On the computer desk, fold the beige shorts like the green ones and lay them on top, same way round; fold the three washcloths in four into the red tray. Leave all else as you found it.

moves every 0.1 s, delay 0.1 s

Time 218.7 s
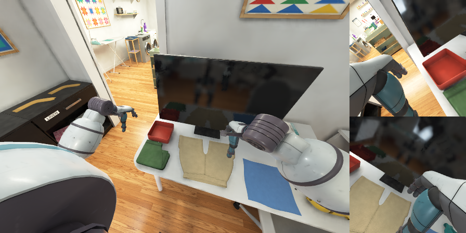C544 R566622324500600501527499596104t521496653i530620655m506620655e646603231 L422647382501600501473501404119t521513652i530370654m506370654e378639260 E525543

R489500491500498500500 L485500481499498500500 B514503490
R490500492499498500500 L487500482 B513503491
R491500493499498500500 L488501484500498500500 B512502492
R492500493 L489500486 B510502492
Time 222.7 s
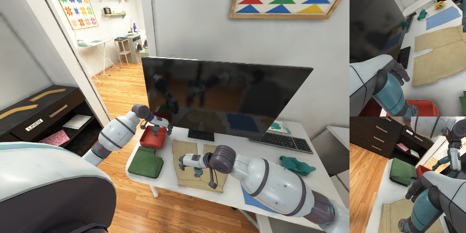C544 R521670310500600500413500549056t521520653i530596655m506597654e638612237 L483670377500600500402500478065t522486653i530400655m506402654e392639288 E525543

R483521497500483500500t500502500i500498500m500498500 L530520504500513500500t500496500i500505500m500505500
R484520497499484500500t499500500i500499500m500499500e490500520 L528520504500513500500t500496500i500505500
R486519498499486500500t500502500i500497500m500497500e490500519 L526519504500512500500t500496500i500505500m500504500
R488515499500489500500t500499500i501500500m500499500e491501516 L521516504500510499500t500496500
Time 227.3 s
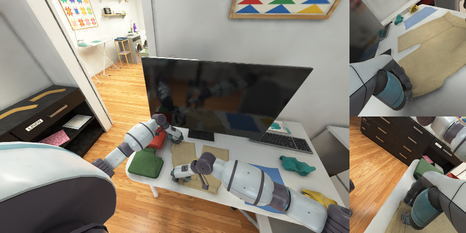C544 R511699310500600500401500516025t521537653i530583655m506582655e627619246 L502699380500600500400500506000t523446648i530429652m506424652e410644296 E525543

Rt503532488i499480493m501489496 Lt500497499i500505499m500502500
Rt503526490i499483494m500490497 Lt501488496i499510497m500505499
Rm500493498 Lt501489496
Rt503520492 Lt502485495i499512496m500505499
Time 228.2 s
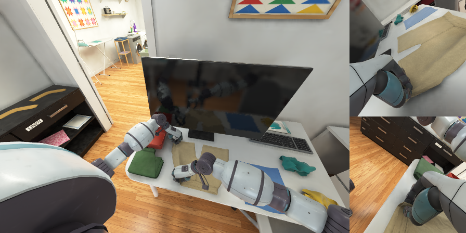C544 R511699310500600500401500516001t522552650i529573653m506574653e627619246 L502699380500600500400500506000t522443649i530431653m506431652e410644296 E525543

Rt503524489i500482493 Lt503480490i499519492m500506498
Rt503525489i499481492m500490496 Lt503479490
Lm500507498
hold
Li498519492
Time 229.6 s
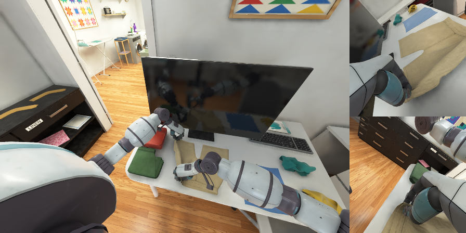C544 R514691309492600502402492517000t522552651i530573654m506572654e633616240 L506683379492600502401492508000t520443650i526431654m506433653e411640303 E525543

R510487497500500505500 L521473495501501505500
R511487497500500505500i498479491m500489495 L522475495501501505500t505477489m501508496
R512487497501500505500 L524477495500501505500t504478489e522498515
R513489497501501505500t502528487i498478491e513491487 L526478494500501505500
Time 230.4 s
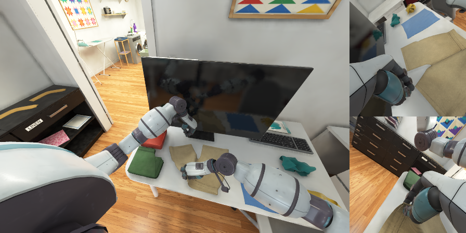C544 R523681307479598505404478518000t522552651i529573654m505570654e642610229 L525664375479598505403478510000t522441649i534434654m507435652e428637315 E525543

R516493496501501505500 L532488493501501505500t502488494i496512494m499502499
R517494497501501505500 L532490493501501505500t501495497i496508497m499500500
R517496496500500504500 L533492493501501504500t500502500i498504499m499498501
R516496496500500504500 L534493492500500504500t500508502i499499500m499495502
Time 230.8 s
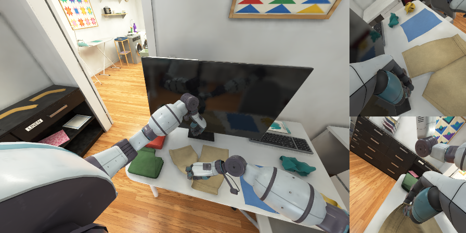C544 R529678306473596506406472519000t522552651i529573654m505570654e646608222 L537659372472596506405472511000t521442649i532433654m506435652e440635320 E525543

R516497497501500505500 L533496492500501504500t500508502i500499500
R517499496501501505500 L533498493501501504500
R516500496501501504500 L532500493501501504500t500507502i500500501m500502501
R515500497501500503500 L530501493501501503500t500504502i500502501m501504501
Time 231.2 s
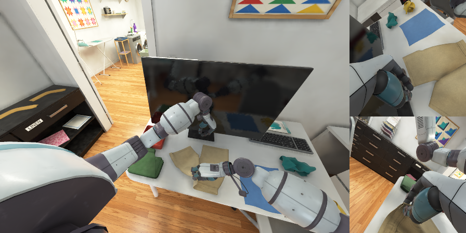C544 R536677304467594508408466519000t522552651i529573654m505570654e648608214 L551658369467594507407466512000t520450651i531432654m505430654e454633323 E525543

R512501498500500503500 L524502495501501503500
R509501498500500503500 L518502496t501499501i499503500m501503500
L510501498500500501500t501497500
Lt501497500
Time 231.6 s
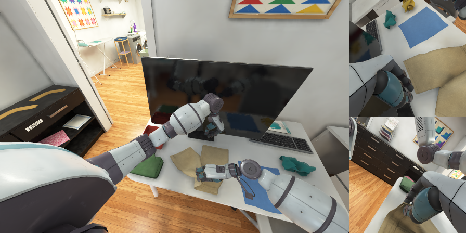C544 R540677303463592508409462519000t522552651i529573654m505570654e648608210 L560658367463593508408462513000t520453653i531434655m506435655e461631324 E525543

R500500500m501490496 Lt501496498i499504498m500502499
L499501500t503484494i499513494m500506497
Lt504472488i498521491m501510495
Ri500477491 L500500500i499519491
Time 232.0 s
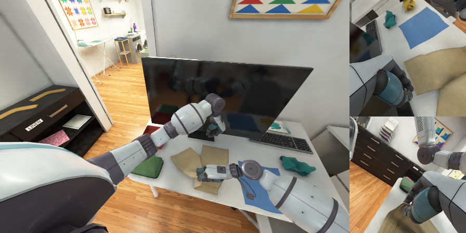C544 R540677303463593508409462519000t522552651i529573654m505570654e648608210 L560658367463593508408462513000t521449652i530437654m506438653e461631324 E525543

Lt503481492i498514494m500505498
L495501500500498499500t502486494i497511495m500503499
L487503499500496498500t502495498i502504498m499499500
Rt503529487 L477507497500494496500t500508501i500493501m499491502
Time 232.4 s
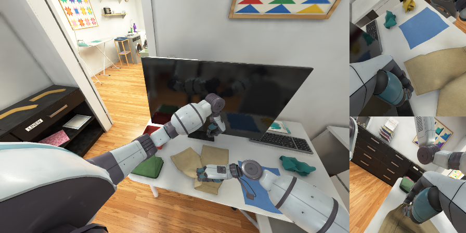C544 R540677303463592508409462519000t522552651i529573654m505570654e648608210 L559658367464593507408463511000t520446651i532437654m506439653e458632323 E525543

L471509495500492495500i501493501m499494501
L466512494499490494500t500510501i500492501m499492501
Ri500476490m502490495 L465513494499490493500t500505501i500496500m500497500
L464515493500489493500t501506501i499495500m501494500
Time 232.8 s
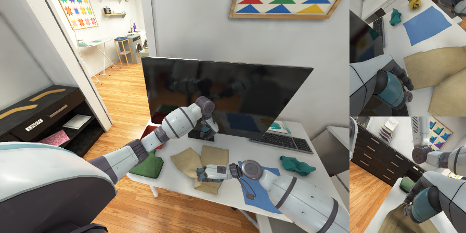C544 R540677303463593508409462519000t522552652i529573655m505570654e648608210 L547662365470595503405470500004t520455652i532429655m505431654e444639315 E525543

L464515492500489493500t501502501i499498500m501497500
L465515491499489493500t501505500i499495500m501494500
Rm500489495 L465515491499489493500t500501500i499499500m500498500
L466516490500489493500t500504500i500496500m500496500
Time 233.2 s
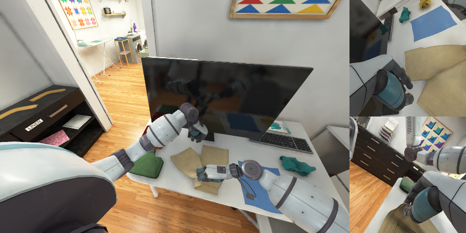C544 R540677303463593508409462519000t522552652i528573655m506570654e648608210 L534668362480598499403480485014t521459653i531425655m506425654e426645304 E525543

Rt504529486 L466516489501489494500t500501500i500499500m500499500
L466515487501489494500t501504501i500496500m500496500e463510459
L465515485502489494500t501501501i499499500m500499500
L465516483503489493500t501504501i499496500m500496500
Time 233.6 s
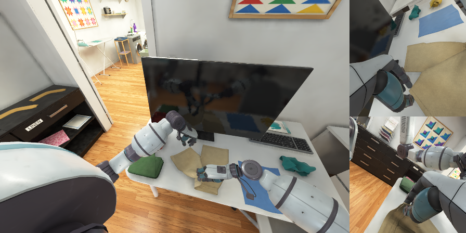C544 R541677303463593508409462519000t522552652i528573655m505569654e648608210 L520675357490599497405490470019t521462653i530422655m506422654e410649287 E525543

L464516482503489493500t500499500i500500499m501500500
L466517482503489494500t500503500i500497500m500497500
L469518484503489494500t500499500i500501500m500501500
L476521487503490494500t500503500i500497500m500497500
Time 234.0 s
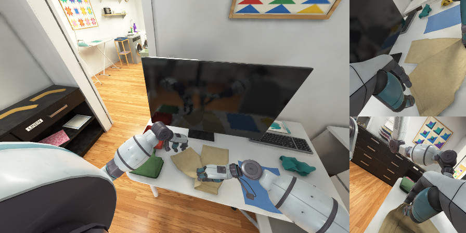C544 R541677304463593508409462519000t522552652i528573655m505569654e648608210 L507681350500600501411500455023t521464654i530420655m506420654e396649267 E525543

L482523489503491494500t500506500i500494500m500494500e489504454
L488527492502493496500t500510500i500491500m500490500
L493531495t500511500i500490500m500490500
L497529499
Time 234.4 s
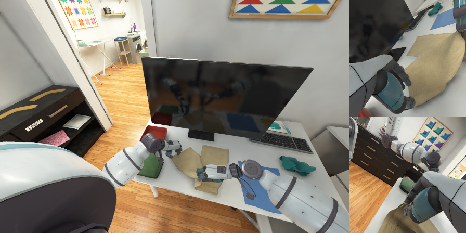C544 R540677303463593508409462519000t522552652i528573655m505569654e648608210 L500691346507600504417508445037t521471654i530413655m506413655e393650253 E525543

L499525500
L499515500
hold
L500506499
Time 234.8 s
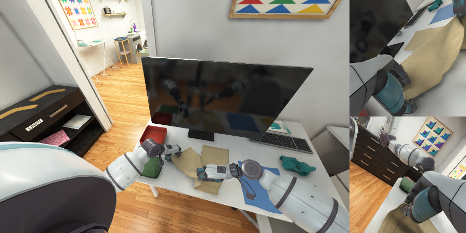C544 R541677304463593508409462519000t522552652i528573655m505569654e648608210 L499698346507600504417508445047t521476653i530408655m506408655e393651252 E525543

Lt500501500
Lt501499500i500501500m500501500
hold
L500504500t501490499i500506499m500503499
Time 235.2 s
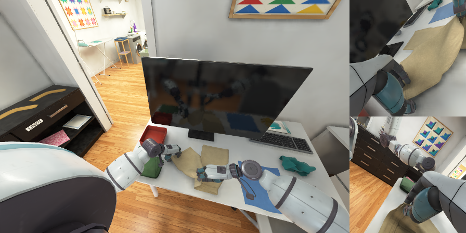C544 R540677303463593508409462519000t522552652i528573655m505569654e648609210 L499698346506600504417507445046t521475653i530409655m506409655e393651252 E525543

Lt502481497i500511498m500506499
Lt503469492i500518495m500509497
Lt503468490i500519495m500511497
Lt502477492i500515496m500510497
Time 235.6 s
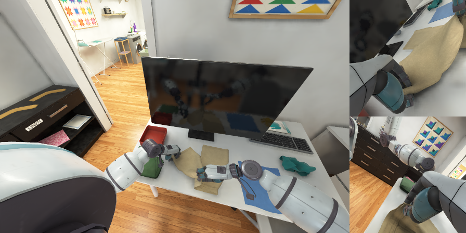C544 R540677303463593508409462519000t522552652i528573655m505569654e648608210 L499699346506600504417507445006t524448647i530426650m506417652e393651251 E525543

Lt501491498i500508499m500507499
L500499500t500497501i499505500m500504501
Lt500502502i499503500m500501502
Lm500501502
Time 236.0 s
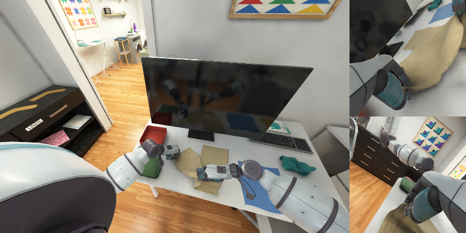C544 R540677303463593508409462519000t522552652i528573655m505569654e648608210 L499699346507600504417508445001t523447648i529427652m506424652e393651251 E525543

Lt500503502i500503500m500501501
Lt500495499i500507499m500504500
Lt501492498i500508498m500505499
Lt502481492i500515495m500508497
L500501500t502478491i500517494m500508497
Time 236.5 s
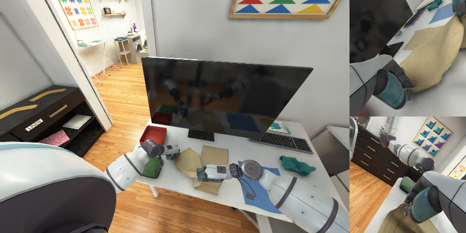C544 R540677303463593508409462519000t522552652i528573655m505569654e648608210 L499699346507600504417508445000t523448650i529429653m506428652e393651251 E525543

Lt502478490
L500502500t503478490i499518493m501505499
Lt503477490i499519493m501505499
Li499519492
Li499520492m500506498
Lt503476489i498521492
hold
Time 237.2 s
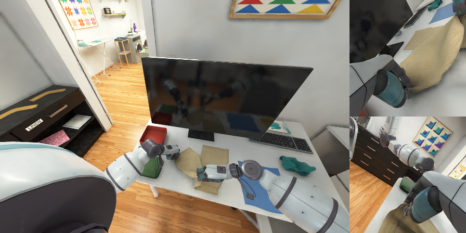C544 R540677303463593508409462519000t522552652i528573655m505569654e648608210 L499699346507600504417508445000t522446650i530429654m506433652e393651251 E525543

Lt503475488i499521491m500507497
L500502500i501522491
hold
Lt504474488
hold
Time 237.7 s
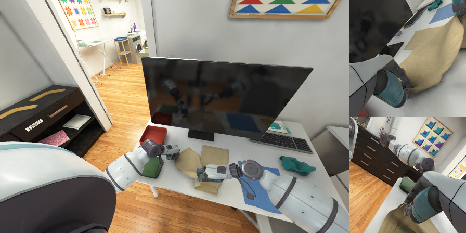C544 R540677303463593508409462519000t522552652i528573655m505569654e648608210 L499698346507600504417508445000t523447650i532430654m506434652e393651251 E525543

hold
L500499499m501506498
L501495500t502474488
L502489501
L503484502t502473488
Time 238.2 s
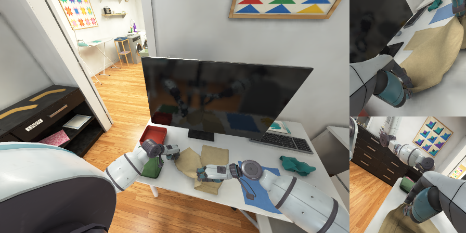C544 R540677303463593508409462519000t522552652i528573655m505569654e648608210 L499697346507600504417508445000t524446651i533430654m506435652e393651252 E525543

L503482502499502502500
L505483502499504503500m500507497
L506484503498504503500t502473487i496523490
L508485504498504502500
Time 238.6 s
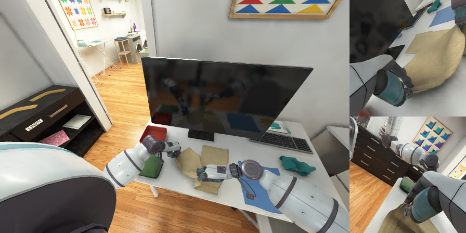C544 R540677303463593508409462519000t522552652i528573655m505569654e648608210 L501690347504600504415505448000t524446651i533429655m506435652e393650258 E525543

L509484505498504502500e508500520
L510485506498504503500i498524490
L510488505498503502500
L507492503499503502500
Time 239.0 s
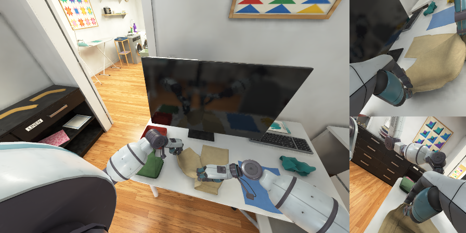C544 R540677303463593508409462519000t522552652i528573655m505569654e648608210 L504684349501600501412501452000t522446651i529429655m505435652e396650266 E525543

L503496501m501507497
L501498501t504472487
Li501525489
hold
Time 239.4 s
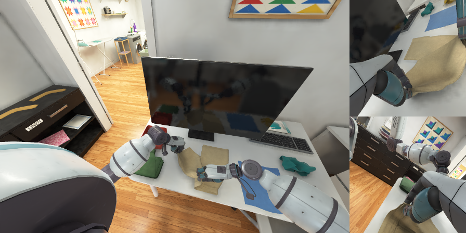C544 R540677303463593508409462519000t522552652i528573655m505569654e648608210 L506682350500600500411500454000t522446651i528429655m505435652e397650268 E525543

hold
Li497525489
L500501500m501506497
hold
Lt501472486
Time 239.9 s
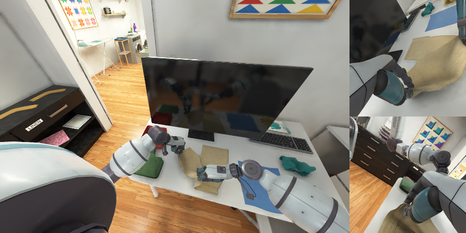C544 R540677303463593508409462519000t522552652i528573655m505569654e648608210 L506683350500600500411500454000t525445651i535429655m506438652e397650268 E525543

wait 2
L503497502499501500500
L507492504499503501500
L512487507499504502500
L515484508499506502500
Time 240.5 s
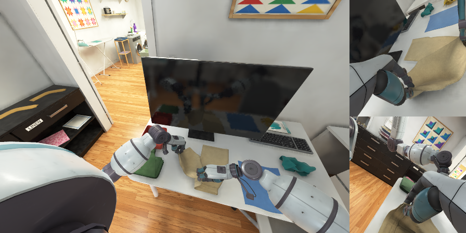C544 R541677303463593508409462519000t522552652i528573655m505569654e648608210 L508681351499600500410499456000t525445651i535429655m506438652e399649273 E525543

L518482509499506502500
L519482509499507502500
L520482509499507502500
L520482510499507503500
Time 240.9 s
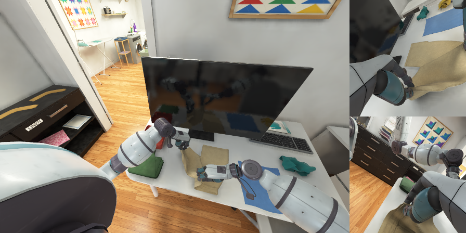C544 R540677303463593508409462519000t522552652i528573655m505569654e648608210 L515674354496600499407496465000t525445651i535429655m506438652e406648285 E525543

L520483510499507503500
L521485509499508503500
L521486509499508503500
L522486509500508504500
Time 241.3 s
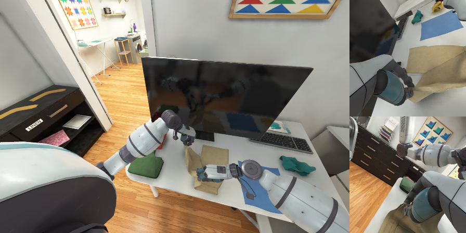C544 R540677303463593508409462519000t522552652i528573655m505569654e648608210 L523667358491600498404491475000t525445651i535429655m506438652e415646297 E525543

L522486510501508504500
L522486510501508504500
L522487509501508505500e529493523
L523488509501508505500
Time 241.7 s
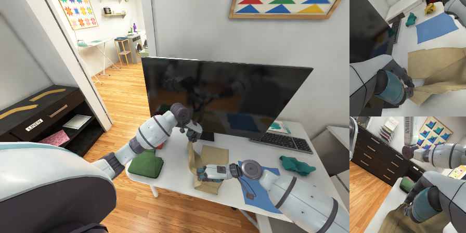C544 R540677303463593508409462519000t522552652i528573655m505569654e648608210 L531661362485599501402485486000t525445651i535429655m506438652e426642307 E525543

L524490508501508505500
L524490508501508505500
L525493508501508505500
L526495507500507505500
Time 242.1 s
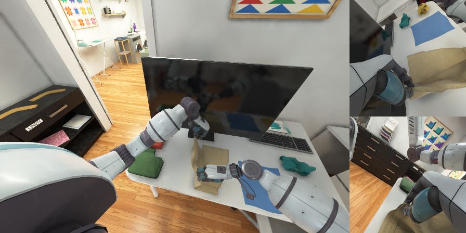C544 R540677303463593508409462519000t522552652i528573655m505569654e648608210 L541657365478597504402478497000t525445651i535429655m506438652e438638316 E525543

L526496506500506506500
L527496506500506507500
L527498505500506507500
L525498504500505506500
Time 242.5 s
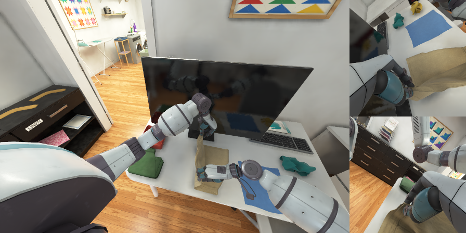C544 R540677303463593508409462519000t522552652i528573655m505569654e648608210 L551656368470595506405469506000t525445651i535429655m506438652e451632323 E525543

L521499503500505505500
L516499503500503504500
L509499501500502502500
hold
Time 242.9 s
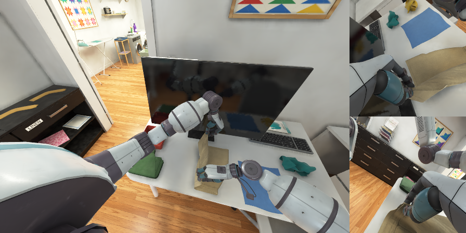C544 R540677303463593508409462519000t522552652i528573655m505569654e648608210 L559655369463593508408463511000t525445651i535429655m506438652e460629326 E525543

hold
L500500500
hold
hold
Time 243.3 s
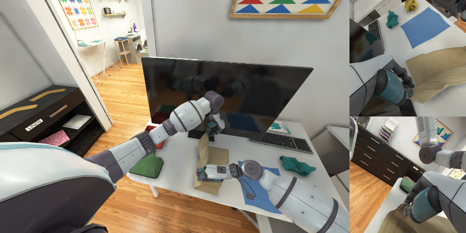C544 R540677303463593508409462519000t522552652i528573655m505569654e648608210 L559655369464593508408463512000t525445651i535429655m506438652e460629326 E525543

hold
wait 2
R504500499500500502500 L508501499500501502500
R508500498501500504500 L517503498500501505500
R512500496501501506500 L526505496501502508500
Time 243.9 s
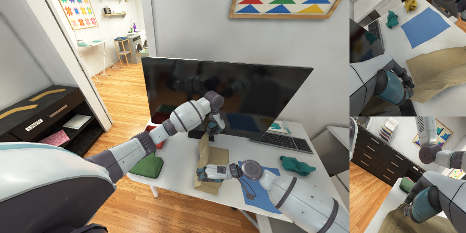C544 R542677303462592508410461519000t522552652i528573655m505569654e649609208 L561656369462592508409461512000t525445651i535429655m506438652e464628327 E525543

R515501495501501507500 L531507495501503510500e535482509
R516502494501501508500 L534510494501503511500e535472515
R516503494502501509500 L534512495501503511500e535466518
R515506495501501508500 L532517495501502511500e536466515
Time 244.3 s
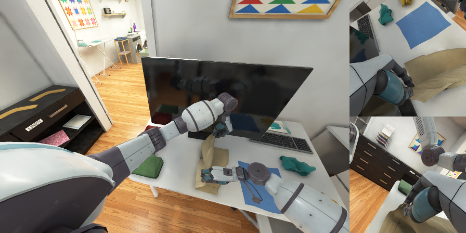C544 R547677301453587511415451519000t522552652i528573655m505569654e648611200 L573659368449586511416448515000t525445651i535429655m506438652e478618332 E525543

R514510495501501508500 L531521494501502510500e539474506
R514511496501501507500 L529524494502501509500e543483495
R514513496501501507500 L528526494501502509500
R513513497501500507500 L527527494501502508500
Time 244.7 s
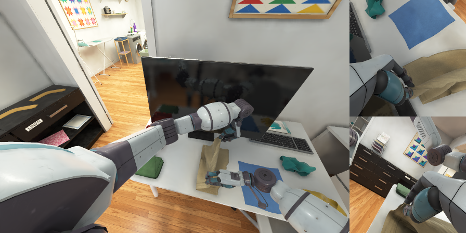C544 R552680299444582513421442519000t522553652i528573655m505569654e645615195 L584668365437577513425436516000t525445651i535429655m506438652e496609331 E525543

R512514497500500506500 L526529494501502507500e546486483
R512514498500501506500 L523532494500502507500e545481484
R511514498501501505500 L521530496500502506500e547476482
R509515498500501504500 L517530496500502505500e546479478
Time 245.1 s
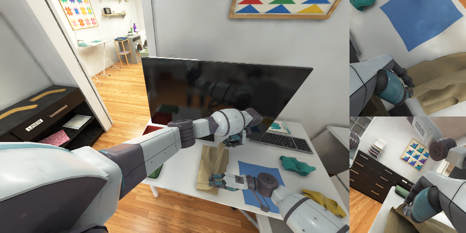C544 R557686299436576514427435519000t522553651i528573655m505569654e642619193 L594679363429569515434427518000t525445651i535429655m506438652e516601323 E525543

R506514498500501503500 L513528497501502504500e544484471
R504512499499501502500 L509523498e541489469
R503510499499501501500 L506519499500501501500e541488463
R501505500 L503511500e530490472
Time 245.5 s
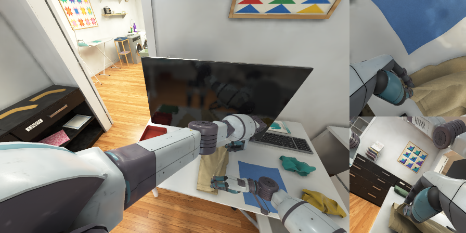C544 R559691298433573514430432520000t522553651i528573655m505569654e640622193 L599690362425564516438424519000t525445651i535429655m506438652e535595310 E525543

R500503499 Le514496487
Le501500499
Le499500501
Le500501501
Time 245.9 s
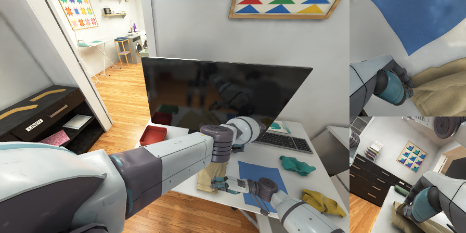C544 R560692298433573514430432521000t522553651i528573655m505569654e640622193 L599692362425564516438424519000t525445651i535429655m506438652e538594307 E525543

Le500501501
Le500500501
Le500500500
Le501500500
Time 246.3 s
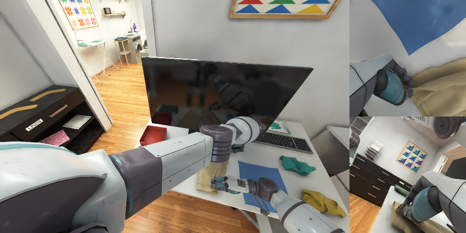C544 R560692298434573514430432521000t522553651i528573655m505569654e640622193 L599692362425565516438424519000t525445651i535429655m506438652e538594307 E525543

Le501500500
Le501500500
L500500500
hold
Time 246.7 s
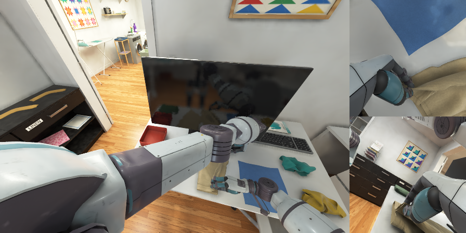C544 R560692298434573514430432521000t522553651i528573655m505569654e640622193 L599692362425565516438424519000t525445651i535429655m506438652e538594307 E525543

hold
R500501500 L500499501
R500501501t503522491i502480493m501493497 Lt500479491i494520492m501503499
Rt501504498i502492497m501500499 Lt498497498i495509496m500495501e508495493
